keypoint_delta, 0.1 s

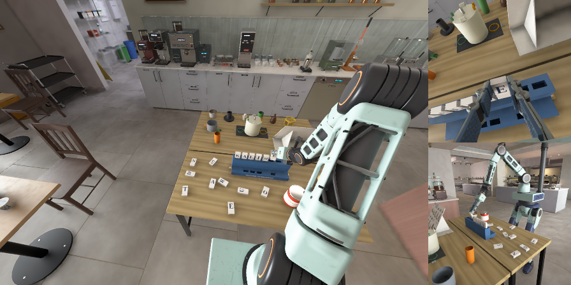R 370 644 550, 2 73 68, 98 11 -15, 31. Base. Camera 822, 0 71 70, 100 0 0

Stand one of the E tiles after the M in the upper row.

R502504502510497502491496504 B500500500
